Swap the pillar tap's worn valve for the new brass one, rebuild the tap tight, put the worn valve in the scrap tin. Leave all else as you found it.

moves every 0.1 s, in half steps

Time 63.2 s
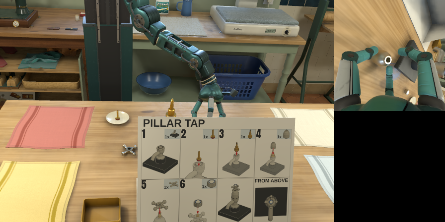C534 R550665481493573432410466472059t500461653i529517651m466520652e486592548

R497432516502502498500i507504501
R491416511506510495500
R484408501509518493500
R473414488513526491500
R466426479517530488500t500503500i498499501m502499500
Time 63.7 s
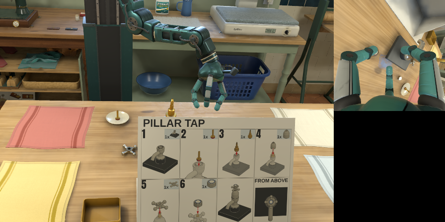C534 R545643482490579439405474482063t500460653i534520652m465520652e480597551

R463440471519534486500t500506500i496498500m504498500
R463448469519534486500
R463454469519532486500t500506500i495497500m504498500
R463454469519532486500t500501500i499499500m501499500
R461454469519532486500t500504499i495497499m505497499
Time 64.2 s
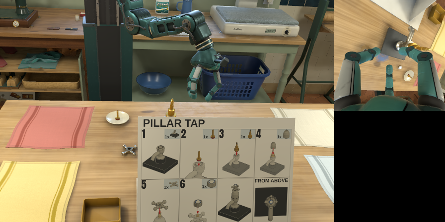C534 R536631475486589457401488508052t500467653i529517652m470517652e479595544

R461454469519532486500t500501500i498499500m502499500
R461456469519532486500t500503499i497498499m503499499
R463456469519534486500t500506498i494497498m506497498
R461456469519534486500t500500501i500500501m500500501
R461456469519532486500t500498501i502501501
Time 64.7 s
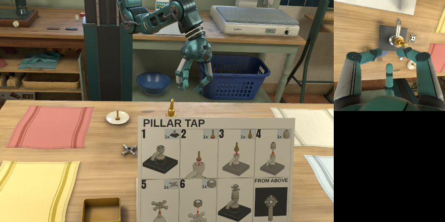C534 R525619468488597477406497535042t500471652i525514652m474515652e478591535

R461458469519532486500
R461462471519532486500
R461472471519530486500
R464488473519528486500
R470512477515524489500
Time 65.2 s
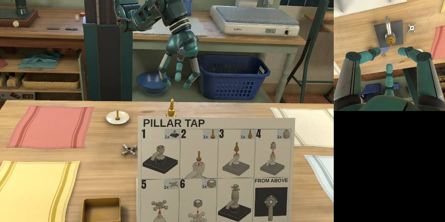C534 R517612461497600495418500557047t500468653i528516652m472516653e475586525

R479532484509518493500
R487538491506510495500
R496534496502504498500
R498524500
R500514500
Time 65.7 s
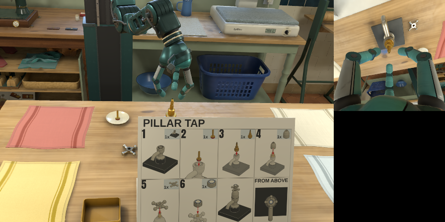C534 R514620459500600500423500564047t500468653i528516652m472516653e472587525

hold
hold
hold
R502516500
R502534500
R500554502
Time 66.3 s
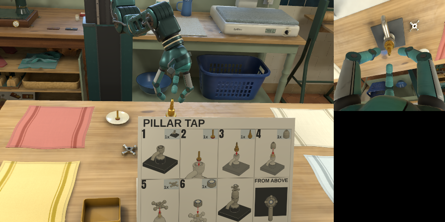C534 R514624459500600500423500564047t500468653i528516652m472516653e471588526

R500564502
R500568500
R500560500500500500500
R498548500
R498534500
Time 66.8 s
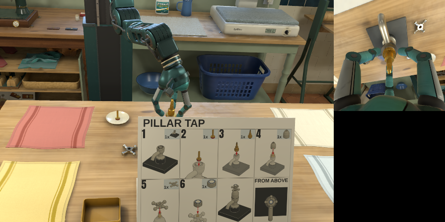C534 R514640459500600500423500564047t500468653i528516652m472516653e470590528

R500516500
R500504500t500503500i498499500m503498500
Rt500506500i496498500m505497500
hold
Rt500506500i496498500m505497500
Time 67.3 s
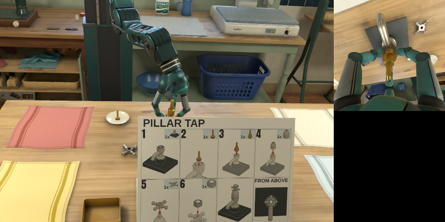C534 R514642459500600500423500564041t500472653i526515652m475514653e470590529

R500500500500498500500t500506500i496498500m505497500
R500500500500500500500t500506500i496498500m505497500
Rt500500499i496498500m506497499
Rt500499499i496498500m501499499
Ri498499500
Rt500515495i486492493m516491492
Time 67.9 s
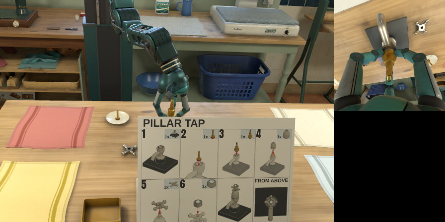C534 R514642459500600500423500564032t500474653i520512653m480512653e470590529

Rt500525489i476486485m527484484
R500500500500494500500t500525489i476486484m527484483
R500498500500466500500t500524488i474485483m528483482
R498498500500436500500
R498498498500418500500t500526486i470483480m530482479
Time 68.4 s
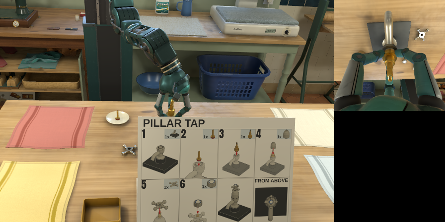C534 R514642460500600500408500539026t500478652i520511652m483510652e469589527

R498498496500412500500t500528484i466480475m533481475
R498498496500412500500t500531482i463479472m535479472
R498498496500412500500
R500498496500412498500
R500496496500418498500
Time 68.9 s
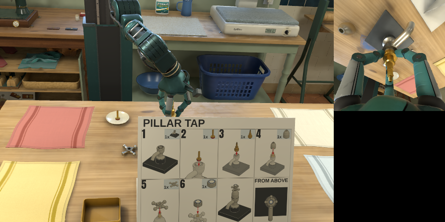C534 R514642460500600500405500470026t500479652i520511652m483510652e471579515

R500496496500448500500
R502496496500478500500
hold
hold
R502498496500500500500t500523488i471483481m528484481
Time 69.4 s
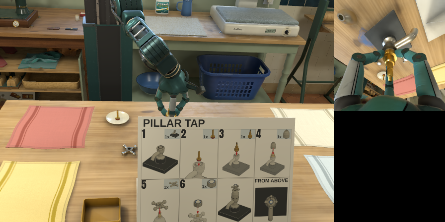C534 R514642460500600500414500449026t500479652i520511652m483510652e473573510

R502498496500498500500t500508496i489493495m510494495
Rt500499500i500500501m499500500
R502498496500498500500t500499500i501500500
Rt500499500i501501500m499501500
Rt500499499i502501499m499501499
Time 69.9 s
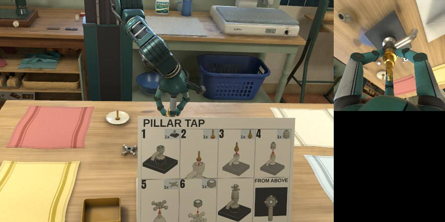C534 R514642459500600500415500447031t500476652i522513652m480511653e473572509

Rt500497499i503502499m498501499
R500498500498504500500i502501499
R500500500496530500500t500498500i501500500
R500502502492560501500t500500501
R500500504490580501500t500501500
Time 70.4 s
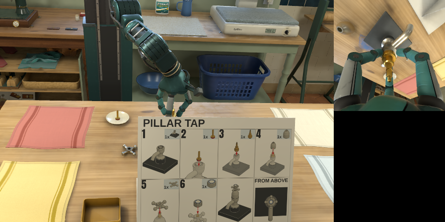C534 R514642459499600497404498473036t500473652i524514652m478512652e472579515

R501500506488586501500t500501500
R502500504486588503500t500499500m498501500
R502502502488590505500t500499500
R504500500491590507500m498501501
R504500500491590509500t500500501i500500501
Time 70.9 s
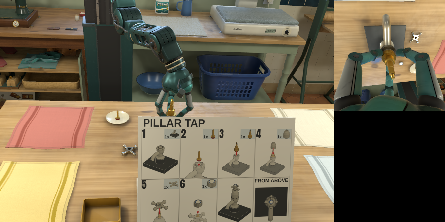C534 R514642459489599491414495551037t500473652i523514652m477514652e471590529

R504500500493566507500t500504501i497498501m503498501
R502500500496532504500
Rt500505500i495497500m505497500
Rt500503499i496498498m504498498
R498502502500470500500t500508497i489494495m511494495
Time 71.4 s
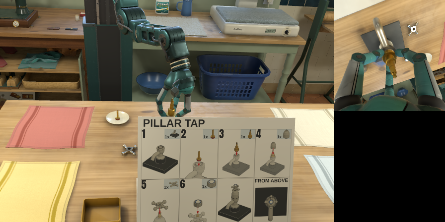C534 R514642459485598492427494569031t500477653i521512653m479512653e474590531

R498502502500428500500t500513494i483490491m517490491
R496500502500400500500t500515493i481489490m518489490
R496500502500390500500
R496500500502388500500
R496498500502388500500m516490491
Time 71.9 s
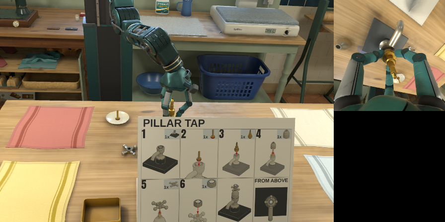C534 R514642459497598483402494484028t500478652i520511652m481511652e470589527

R496498500502390500500
R496498498500390500500
R498498498500392500500
R498498498500398500500
R498498498500420502500t500507497i491495496m508495496
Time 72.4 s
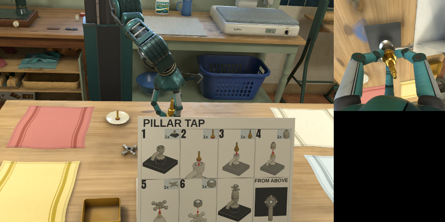C534 R514642459512598487455494411028t500478652i520511652m481511652e472576512

R500498500500458502500t500499500i499500500m501500500
R500498500500508500500i501500500m499500500
R500500502500560500500t500499500i501501500m499501500
R502500502500594500500t500499500i502501500m499501500
R504500504500608500500t500498500i503502500m498501500
